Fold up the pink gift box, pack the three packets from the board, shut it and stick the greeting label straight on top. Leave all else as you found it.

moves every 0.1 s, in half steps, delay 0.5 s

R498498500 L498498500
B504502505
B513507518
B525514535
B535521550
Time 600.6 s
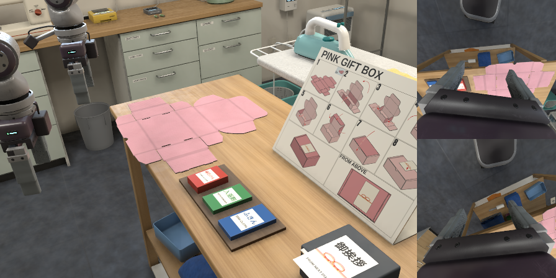C530 R413604405501600500484500599094e386482395 L419592472500600500482500598094e374481473

B542525561
B546527565
B544527563
B539524556
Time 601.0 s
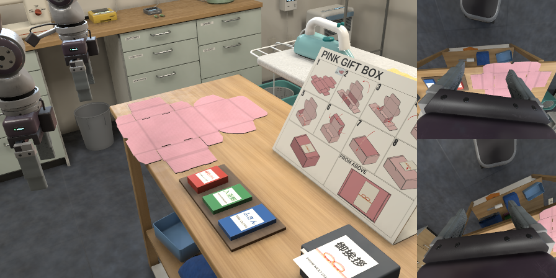C530 R418603412501600501478500598094e393482402 L420591480500600501477499597094e377481480

B531518544
B519511528
hold
hold
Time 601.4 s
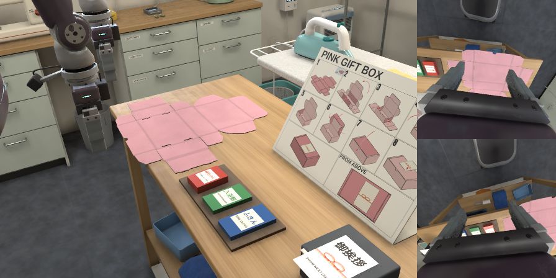C530 R437604446500600500460500592094e412482430 L426592513499600500459500591094e382481503

hold
hold
hold
hold
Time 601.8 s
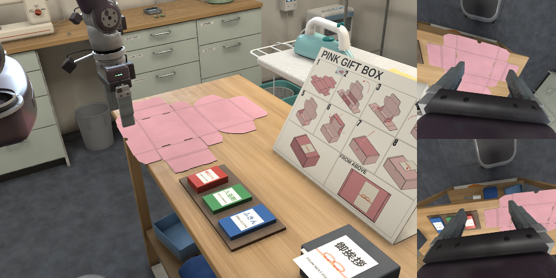C530 R442604463500600500452500588094e418481444 L425592529500600499451500587094e382481514

hold
hold
hold
hold
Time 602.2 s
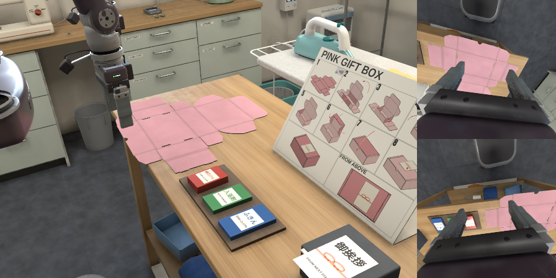C530 R441604462500600500452500588094e419482444 L425592528499600500451500587094e383481514

R531512531500502500497 L523520530500502500497
R562524563502502502494 L547542560498504498494
R575530578502502502500 L559552573
R577528578502504500500 L559552573498504498497
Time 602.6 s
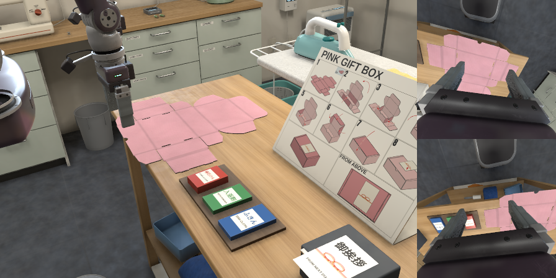C530 R441604462501600500452500588094e419482444 L425592528500600500451500587094e382481514

R575528574502504500500 L554550570
R573526572504504500495 L552548568500504496497
R573526574 L554548570
R573528574504502500497 L556550571500504496500
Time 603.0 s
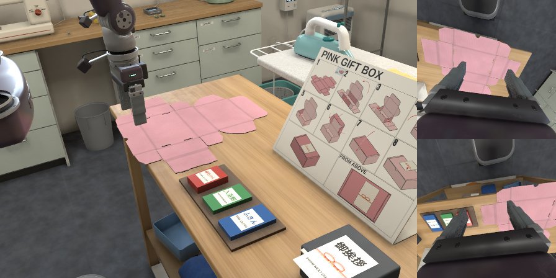C530 R450607470499600501453499588088e424486449 L431598536500600499453501588088e388486519

R575532574504504500500 L554554570
R573538572 L552558566502504498496
R562552563504502500500 L545568552502504498500
R551572550 L536582539
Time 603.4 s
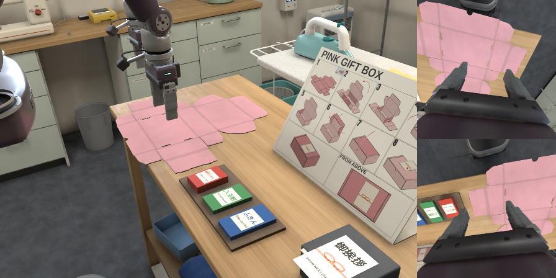C530 R466614487499600502456498590083e434498458 L444609551500600497455503589082e399499530

R535590529 L524592522
R517594515502500498497 L515592507
R506560503502500498497 L506558499502500496500
R500520500 L500520498
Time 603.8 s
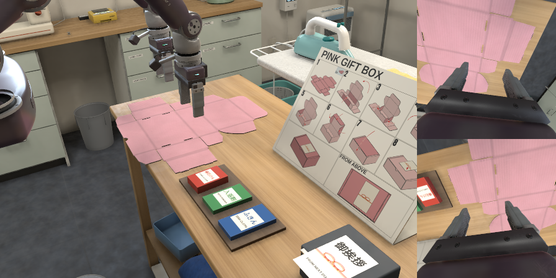C530 R482622502498600503458497591080e443514466 L455622566501600496458504591078e407518539

hold
hold
L500498498500500500500
R500500498
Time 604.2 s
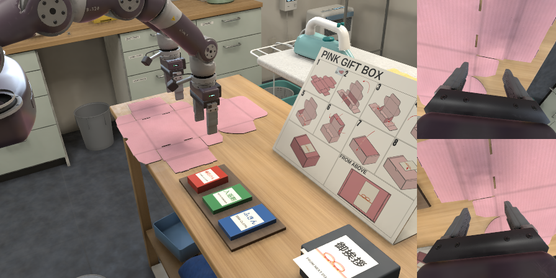C530 R488641508497600503458496591077e448537471 L460641570501600496458504591078e411540543

L498498498
hold
hold
hold
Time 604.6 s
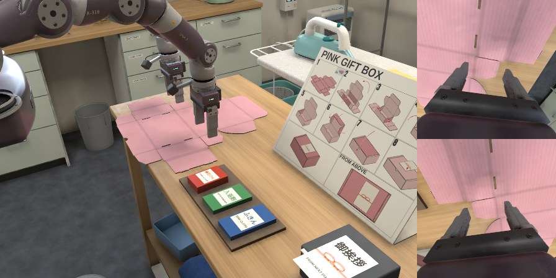C530 R488642508498600504458496591077e448539471 L460642570502600496458505591078e411542543

R498496498 L498496498
R498496496 L498496496
hold
hold
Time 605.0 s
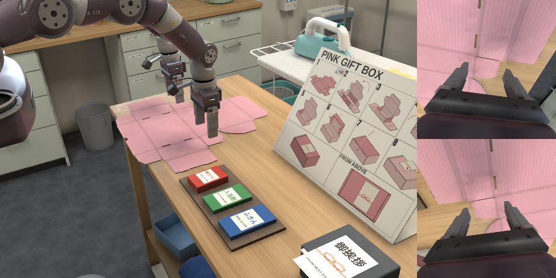C530 R488642508498600504458496591077e448539471 L460642570502600496458505591078e411542543

hold
R510518499502502500500 L506516501
R520536500 L512534503500502500500
R516536499500502498500 L508534501
R506526497 L502524500
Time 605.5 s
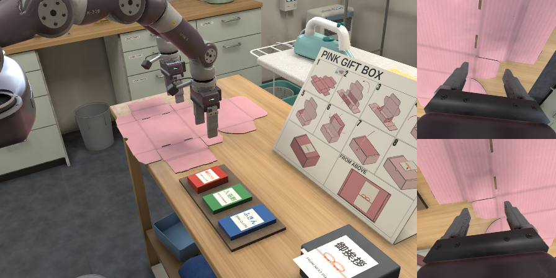C530 R488642508498600504458496591077e448539471 L460642570502600496458505591078e411542543

R498518498 L498516498
R498512498502500500500 L496512498
R498506498 L498506498
hold
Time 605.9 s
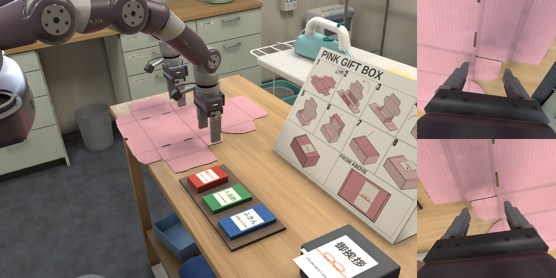C530 R491647508498600504459495591077e449544471 L462647571502600496459505591078e412548543

hold
L498502498
L500500496
R495504508 L503500488
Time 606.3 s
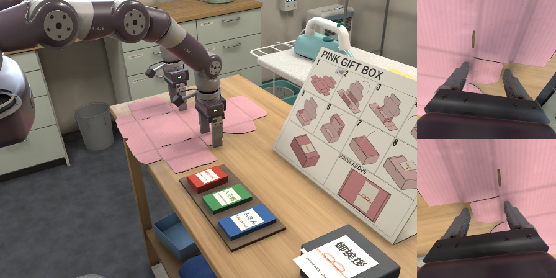C530 R491650508499600504459495591077e450549471 L462650571502600496459504591078e412553543

R489502517 L506500479
R489500517 L504500482
R493498509 L501496490
R495490507 L499490492
R493482507 L501482492
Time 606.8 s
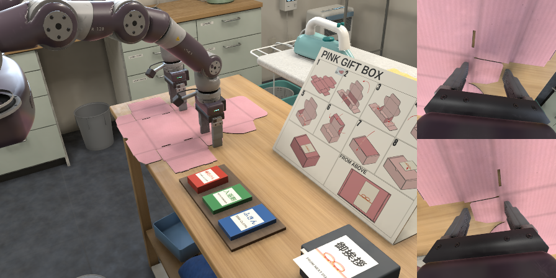C530 R491650508499600504459496591077e449549471 L462650571502600496459504591078e412553543

R493474509 L501474488
R493470511 L501472486
R491468515 L502472482
R491470515 L504472482
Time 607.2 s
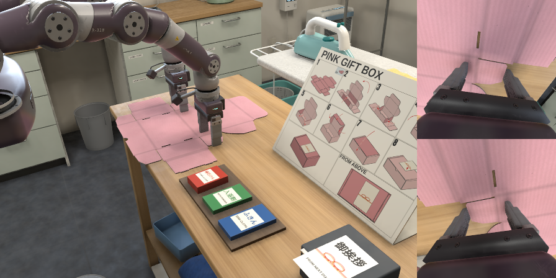C530 R491650510499600503460497591080e449550472 L463650569501600497459503591080e413552542

R498486498510500499500 L498486496493500493500
R504504482518500498500 L489504515489500487500
R506522479518500498500 L490524519489502487500
R503532488516498497500 L495532510491502487500
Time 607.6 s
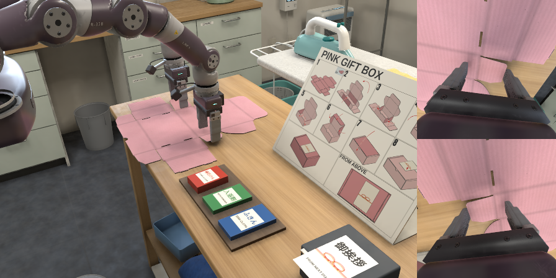C530 R490645511499600503460497591080e448544472 L463644568502600497459503591080e413545541

R496520502516498497500 L499520494493500485500
R489498515518498498500 L504496482490500483500
R487472517526498496500 L504470478488502479500
R484456520530498495500 L504458472486504475500
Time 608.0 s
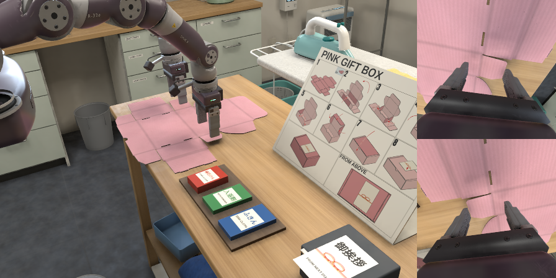C530 R490643510500600509460492591077e449540471 L463642569506600494459508591078e411543543

R481452532524498496500 L508458459486504481500
R479460540512498499500 L514462459491502491500
R478470546 L520470452
R476482548 L522480448
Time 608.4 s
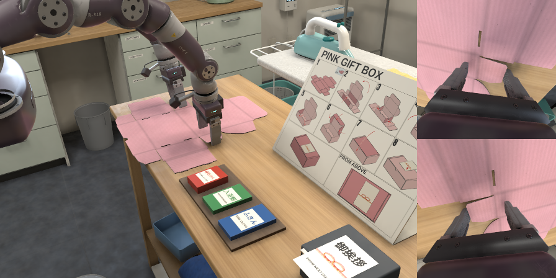C530 R490647510501598521458482589080e450540468 L463646569517598487461518590080e409544546

R481500536498500500500 L516500458500500502500
R488518523496500500483 L510518475502500504482
R495530512496500500500 L505530486502500504500
R497536508496500502475 L503536490502500504470
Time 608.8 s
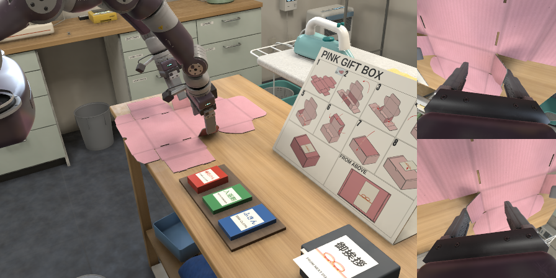C530 R487638516505593535456470585078e448531467 L465638562529594480466530589078e407535546

R497532506 L503532492
R496526504 L501524492
R498518502 L499518494
R498512502 L500512496
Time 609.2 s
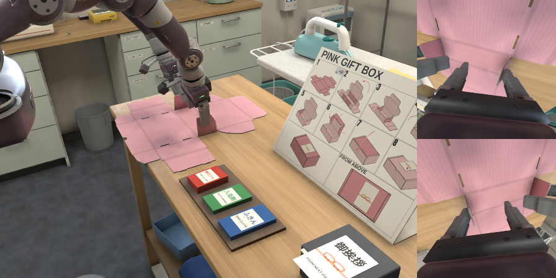C530 R483638524504594534457471585070e445533472 L469638554528594480465529589074e410534541

hold
R498496500500500500497 L500498496
R496466502498500500500 L499468494500500504500
R492434505494500501500 L499434488503498506500
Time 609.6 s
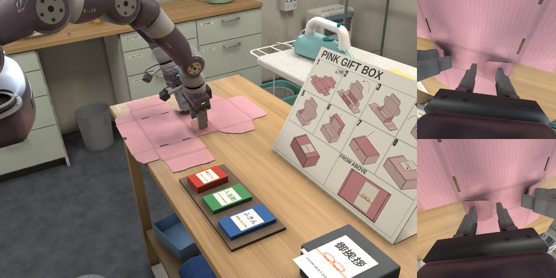C530 R483646526503595532457472586044e445541474 L470645552526595481465527590044e412541539

R480422496490500505500 L485420485503498510500
R462430479487502509507 L462430483503500516505
R444460455481502512500 L431458488504500524500
R430488432477500514510 L405486492504500526510
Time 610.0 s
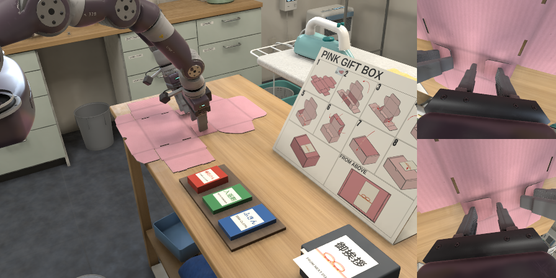C530 R483646527503595531457473586042e444539474 L470645552525595481465527590044e412539539

R431506418481500508500 L394506505506498520500
R440512413486500501512 L395514515509498511511
R444516409488500497500 L395514517511500507500
R444518409488500497508 L395516517511500507508
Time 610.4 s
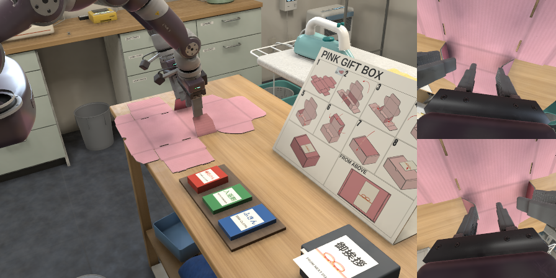C530 R477631525500597524459478588049e441526474 L465631549517597484462521590049e410524536

R442526413488500497500 L399524515511500507500
R445536422490500497500 L409536510508500505500
R455550448 L432550500
R467558471 L455558494502500502500
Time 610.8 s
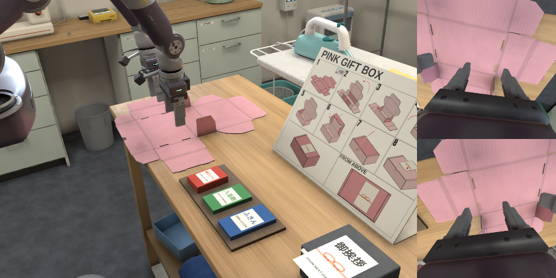C530 R465633510496599513460486591071e438519472 L446632550506599488459513590070e406518537

R483546487 L477546494
R493530495 L492530497
R496518496 L498518498
R498512498 L498512496
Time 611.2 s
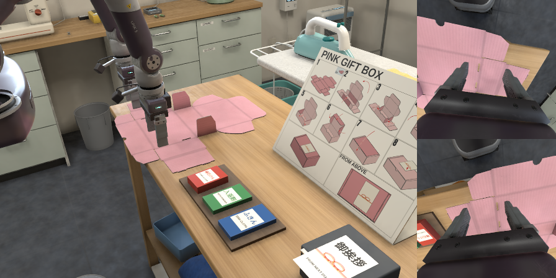C530 R453638492498600506459494591079e436516470 L425638553503600495459506591078e400516540

R498508498 L498506498
hold
hold
R491504507
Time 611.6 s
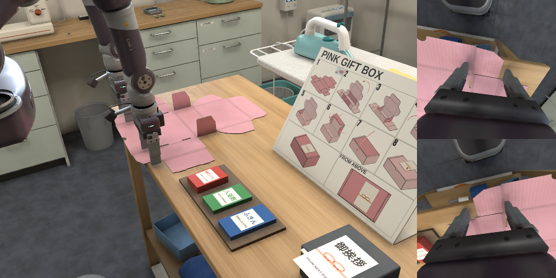C530 R449649489498600504459495591079e436523471 L419648553502600496459505591078e401523543

R481502514502502502500 L498504496
R480502522 L499502488
R484504525 L500500480498502500500
R490502521 L500500482
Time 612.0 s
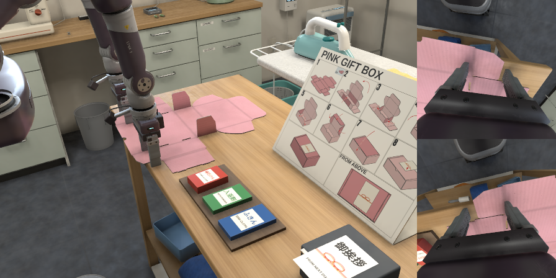C530 R449650488499600504459496591078e436524472 L419649553502600497459504591077e402525543

R497498512 L501496490
R499492508 L501490494
R499482510 L501482494498500498500
R499474510 L501476490
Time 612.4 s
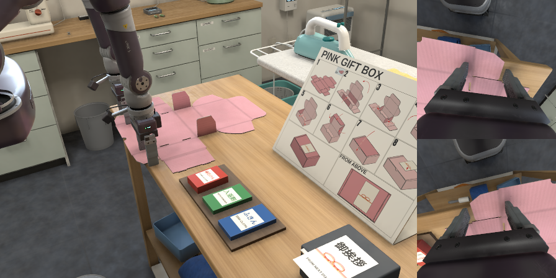C530 R446650491499600503460497592081e434524475 L419649551502600497459503591079e403524542

R497472512 L503472488
R495470516 L505470484
R496468518 L505472484
R502482504508500503500 L498486498492500497500
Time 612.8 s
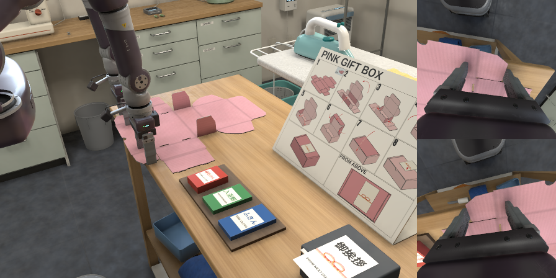C530 R446649492499600503460496592081e433523475 L419648550501600497459503591080e402523541

R509504487514500505500 L491504517486500495500
R509524485515500507500 L494524521485500493500
R505532492514500505500 L497534510487500493500
R498520504514500505500 L501520494490500495500
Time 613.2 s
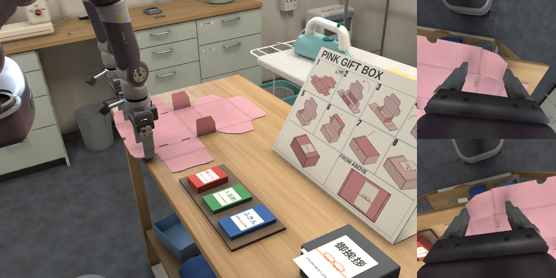C530 R445643493499600503460496592081e432518475 L420642549502600497459503591080e401517539

R493498515515500507500 L504496482488500495500
R489474517519498508500 L506474477483500491500
R488458521523498508500 L508460475477502490500
R485454533519500508500 L511458463481502492500
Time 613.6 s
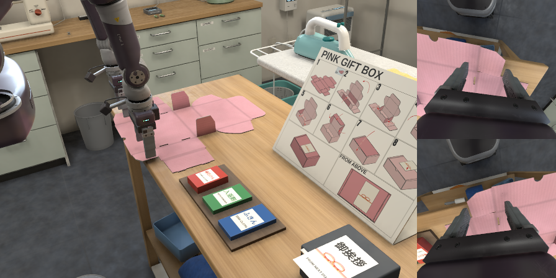C530 R446646491495599511461488591079e433523468 L418645552505599489459512591078e398523545

R482462544510500505500 L516464454488500495500
R478470548 L520470448
R476480548 L522480448
R481500536 L517500460500500500500
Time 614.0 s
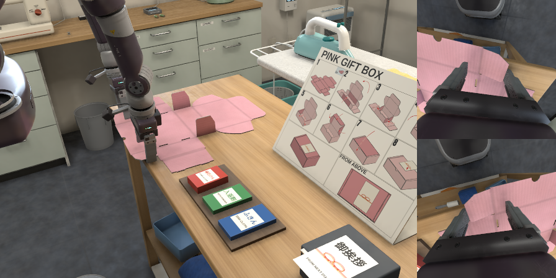C530 R446646493492598520461478590083e432524463 L419644550509598481460521589082e396523545

R488518523498500500481 L510518475502500500482
R495530514 L505530484504500502500
R497536508498500498476 L503536490504500502477e520528496
R497532506 L503532492e520528502
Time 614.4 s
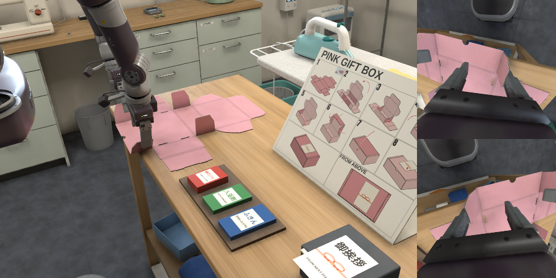C530 R441637503489595528462470587079e427519464 L424636540512595472461531587078e396516539

R496524504 L501526494e512524503
R496518502500500500500 L499518494
R498512500 L499510494
R498506500 L500506496
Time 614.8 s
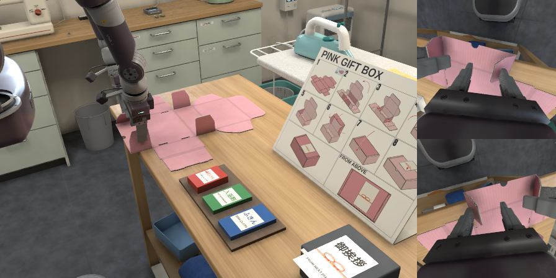C530 R439641508489596527462471588060e427522468 L426640535511596474461528588060e398519537

R498498500 L500498496500500500497
R496466502498500500500 L501468492
R497432506496500498500 L505434490502500502500
R508420505494500497500 L510420499506500503500
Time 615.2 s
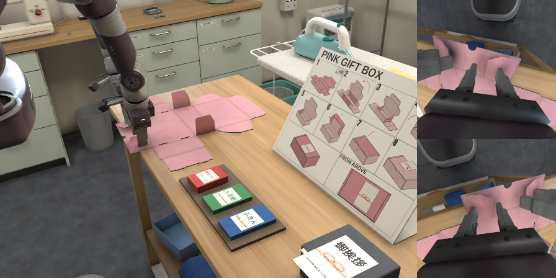C530 R439647509489596526462472588044e427527470 L426646534511596475461528588044e401524537

R528428500492500497505e513436509 L520426516508500503508e495462490
R561454485488500497500 L533454551512500505500
R586482468486500495512 L537482583515500507510
R590504448485500493500 L523504598513500507500
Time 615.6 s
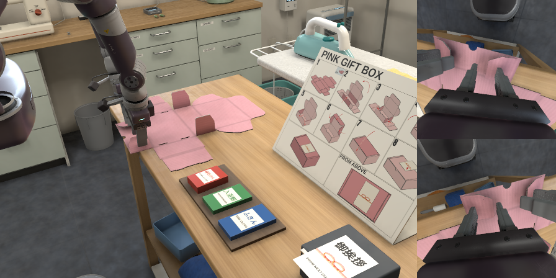C530 R439644509490596525462473588044e426525470 L427644534511596475461527588041e401522536

R580512431487500493511 L505510604512500505511
R573514421489500493500 L493512607512500505500
R571514421490500495508 L489514605512500505508
R569524422490500495500 L489526601512500503500
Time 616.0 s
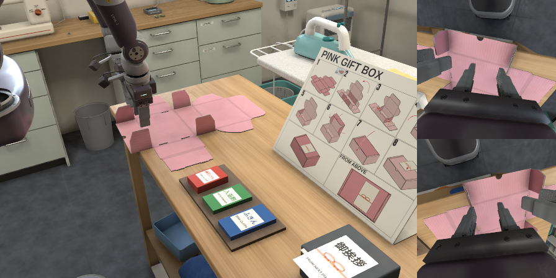C530 R448630508492598518461481590059e431513470 L432629541508598483460519590059e400512535

R560540428492500495500 L490540591510500503500
R541556446494500497500 L488554565
R521564464 L487562537
R506548481 L491550517
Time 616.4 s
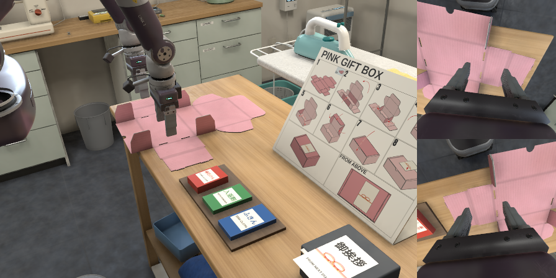C530 R465633494496599510460489591078e441515464 L434632564504599490460510591078e399518546

R499528492 L494530505
R500518496 L498518498
R498516498 L498514498
L500508498
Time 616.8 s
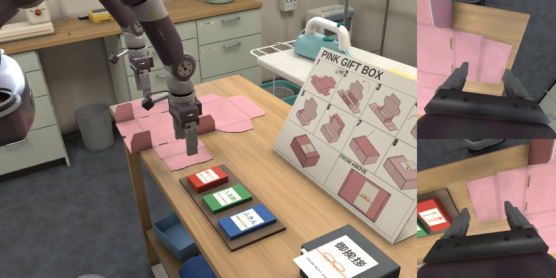C530 R476641482498600505460495592078e448522460 L432640579501600495460505591078e399528552

R500504500
hold
hold
R493502511
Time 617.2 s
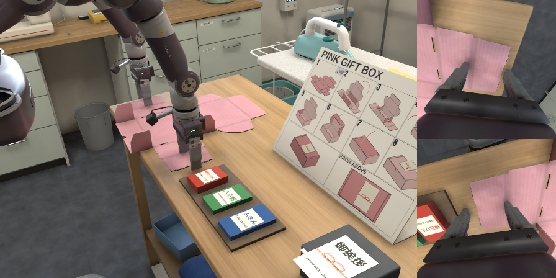C530 R477650480498600504460495592078e450530460 L431649581502600495460505591078e399536554

R488502521502500500500
R486502525 L504500496
R486502525 L507500491
R489500517 L507500491
